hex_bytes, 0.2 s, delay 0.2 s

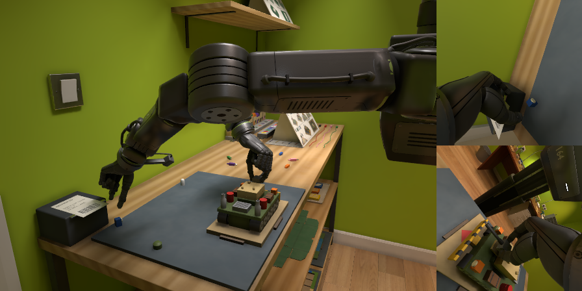R 100 304 764, -15 94 -30, 89 -1 -46, 8, tips 14 24 104, 14 51 105, 6 38 53, -9 36 47, -18 35 42. L -261 330 699, -27 94 -22, 63 0 -78, 29, tips 13 -10 105, 13 -67 106, 6 -37 62, -8 -34 55, -18 -33 50. Base. Camera 411, 0 27 96, 100 2 0

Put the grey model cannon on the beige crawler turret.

8087FF81D800800800FFF800800800800800800800800800800800800800800800800800800800800800CAE8008117F380184F7F3800800800800800800800800800800800800
